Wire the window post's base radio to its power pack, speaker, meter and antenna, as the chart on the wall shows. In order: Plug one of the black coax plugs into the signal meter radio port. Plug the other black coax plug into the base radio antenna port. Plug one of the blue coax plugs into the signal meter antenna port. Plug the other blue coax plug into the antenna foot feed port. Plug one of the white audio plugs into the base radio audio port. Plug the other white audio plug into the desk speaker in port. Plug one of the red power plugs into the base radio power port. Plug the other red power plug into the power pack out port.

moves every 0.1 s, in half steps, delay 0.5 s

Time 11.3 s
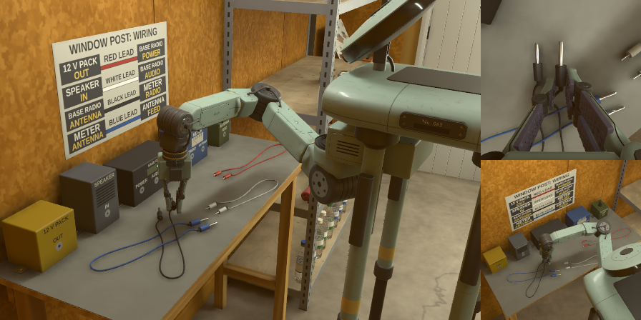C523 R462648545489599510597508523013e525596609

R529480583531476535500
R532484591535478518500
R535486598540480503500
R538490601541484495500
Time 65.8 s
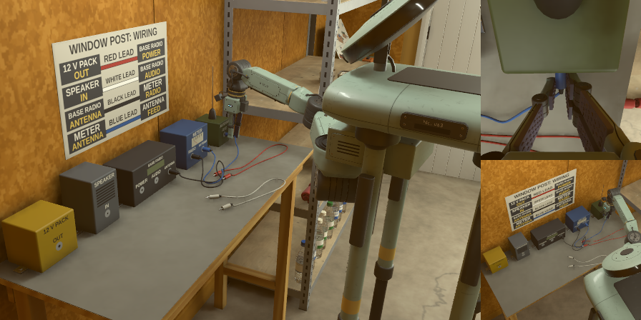C523 R498652688492600503544501590013e568611626

R501502497
R503502497
hold
R501500497499498498500
hold
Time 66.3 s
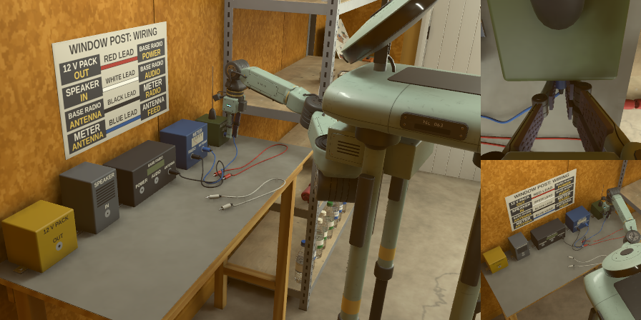C523 R498652688492600503544501590013e567611626

R500500500500500500500
hold
hold
hold
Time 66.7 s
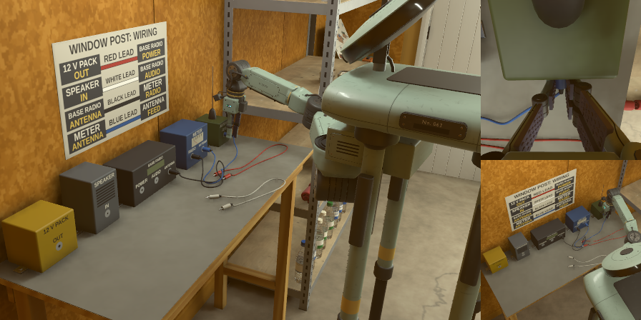C523 R498652688491599504544500590013e569611626

R502500499500500500511
hold
R500500500
hold
hold
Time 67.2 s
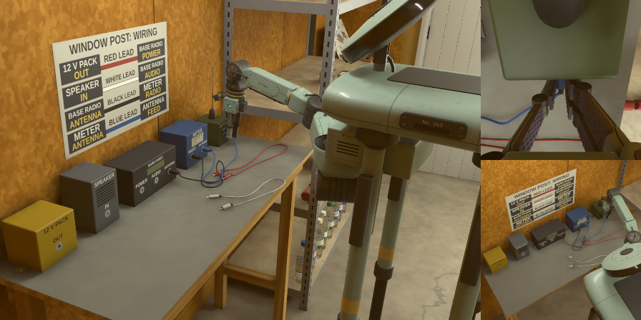C523 R498652688491599504544500590013e569611626

R504488499
R510472494499498498500
R516448481505496502500
R519430467514494507500
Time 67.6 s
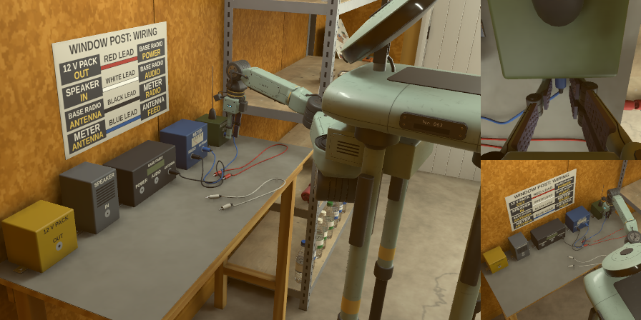C523 R498652688491599504544500590024e569611626

R518436452526494511500
R511458442536494516500
R505476436542494520500
R501484431547494522500
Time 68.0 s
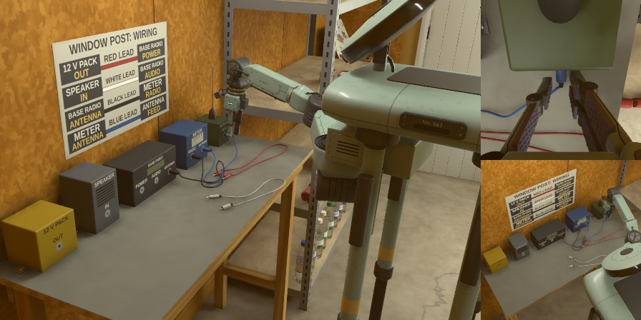C523 R499646686491599505543499590024e572608625

R498488425555494524500e599510463
R496490420555494524500e585516464
R494492408549492521500e571518467
R494494393538490515500
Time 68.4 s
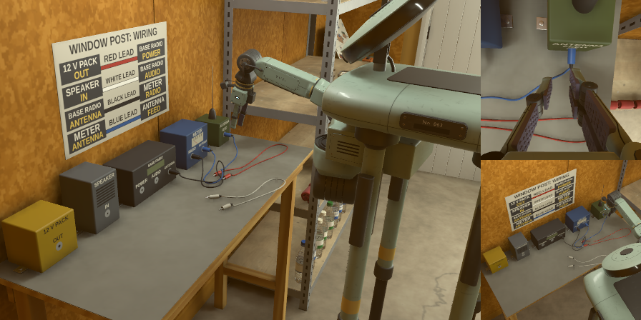C523 R502636674479593529540480590024e594605620

R494498382527486509500
R492500378512482502500
R494504376499480496500
R494506376488478492500
